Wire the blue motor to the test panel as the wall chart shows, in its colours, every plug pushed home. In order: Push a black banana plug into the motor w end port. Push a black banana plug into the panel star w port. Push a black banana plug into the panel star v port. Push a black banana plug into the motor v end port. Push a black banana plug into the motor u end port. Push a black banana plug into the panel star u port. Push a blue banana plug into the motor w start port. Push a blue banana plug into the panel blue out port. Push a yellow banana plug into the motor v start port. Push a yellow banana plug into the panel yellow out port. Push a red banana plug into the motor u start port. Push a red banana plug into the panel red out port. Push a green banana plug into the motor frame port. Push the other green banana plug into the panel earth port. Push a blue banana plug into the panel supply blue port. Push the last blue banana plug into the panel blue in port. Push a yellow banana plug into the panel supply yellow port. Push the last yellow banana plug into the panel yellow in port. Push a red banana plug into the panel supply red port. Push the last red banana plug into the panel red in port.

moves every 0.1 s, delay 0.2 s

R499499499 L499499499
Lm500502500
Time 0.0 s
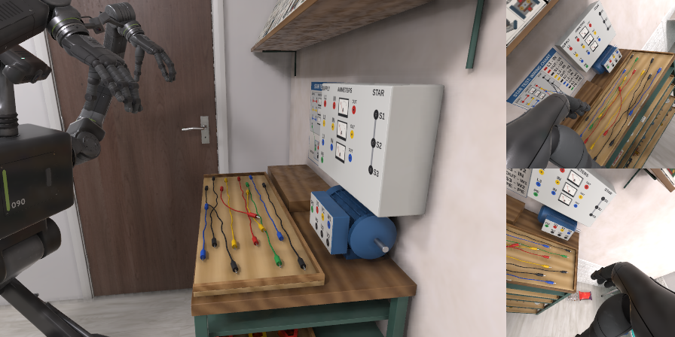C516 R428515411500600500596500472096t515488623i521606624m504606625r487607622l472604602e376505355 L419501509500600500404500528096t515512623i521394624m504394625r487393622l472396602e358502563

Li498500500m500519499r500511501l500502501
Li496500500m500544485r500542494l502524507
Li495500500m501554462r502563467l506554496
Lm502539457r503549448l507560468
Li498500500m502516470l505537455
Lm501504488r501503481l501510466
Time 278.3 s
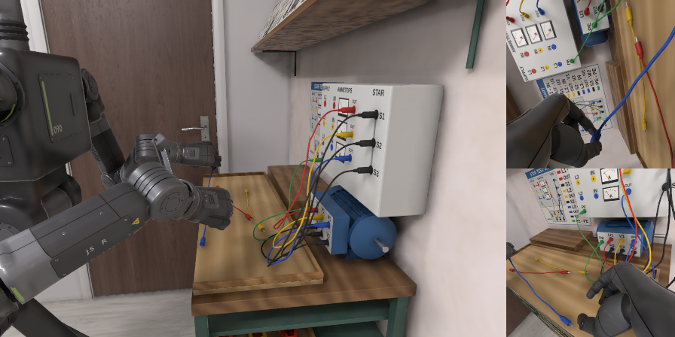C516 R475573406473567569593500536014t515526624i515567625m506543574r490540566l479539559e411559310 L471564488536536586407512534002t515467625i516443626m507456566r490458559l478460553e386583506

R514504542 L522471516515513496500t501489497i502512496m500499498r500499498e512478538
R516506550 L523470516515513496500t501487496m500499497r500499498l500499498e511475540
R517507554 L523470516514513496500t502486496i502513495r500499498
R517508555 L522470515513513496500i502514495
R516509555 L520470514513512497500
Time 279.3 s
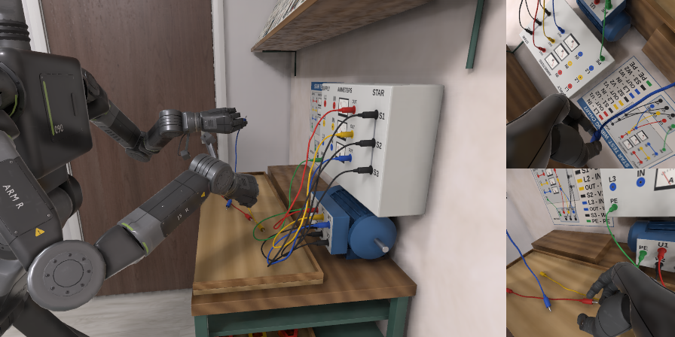C516 R489581454472567569593500537014t515526624i515567625m506543574r490540566l479539559e433572353 L492534500568497573427500568002t515467625i516444626m507455563r490457556l478458551e395561536

R511512551 L500475499m500501502r500501501
R507512545 L499475499r500501502
R504510537 L499476499l501500501
R501508525 L499480498
R500505515 L499485498
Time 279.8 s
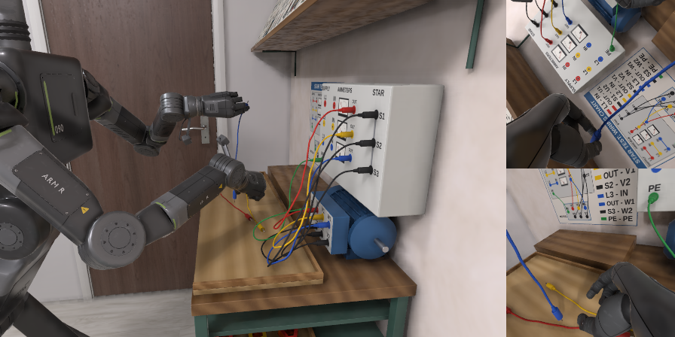C516 R493587479472567569593500537014t515526624i515567625m506543574r490540566l479539559e437570375 L492522501568497573427500568002t515467625i516443626m507456565r490458558l478459552e402557537

L499492498
R499500501
hold
hold
hold
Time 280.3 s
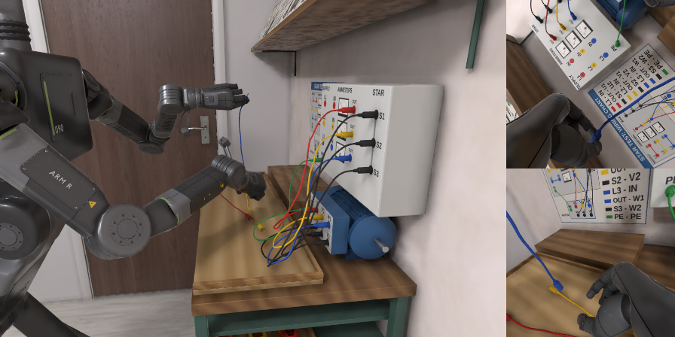C516 R494588483473567569593500537014t515526624i515567625m506543574r490540566l479539559e437570378 L492519501568497573427500568002t515467625i516443626m507456565r490458558l479459553e405556537

hold
R499499498
R499498497 L499498497
R499498496 L498497497
hold
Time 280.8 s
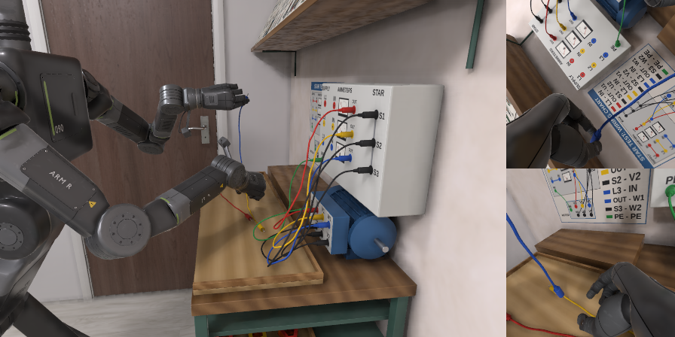C516 R494588483473567569593500536014t515526624i515567625m506543574r490540566l479539559e437570378 L493519501568497573427500568002t515467625i516443626m507456565r490458558l479459553e405556536

L499498498
hold
hold
hold
hold
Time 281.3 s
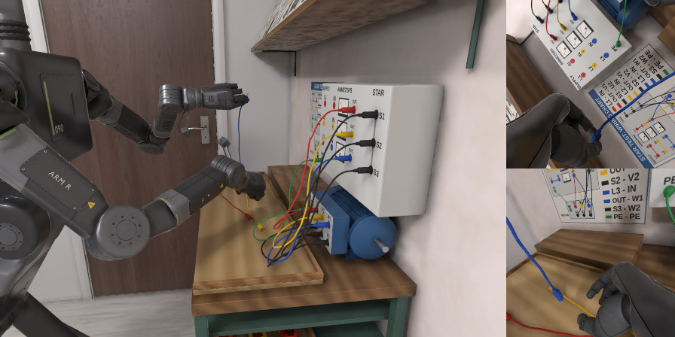C516 R494588483473567569593500536014t515526624i515567625m506543574r490540566l479539559e437570378 L492518500568497573427500568002t515467625i516443626m507456565r490458558l479459553e405556536

hold
hold
hold
hold
hold
